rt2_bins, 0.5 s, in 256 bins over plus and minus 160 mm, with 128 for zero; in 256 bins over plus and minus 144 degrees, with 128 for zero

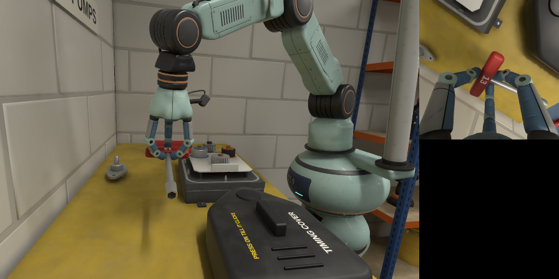R 547 222 1018, 4 -21 -98, -2 98 -21, 21, tips 0 -25 147, 12 9 144, -13 9 144. Base. Camera 555 743 1161, -19 -96 -21, -98 18 5

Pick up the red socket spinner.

0 150 79 140 100 125 131 245 128 128 128 128 128 128 127 128 129 128 128 128
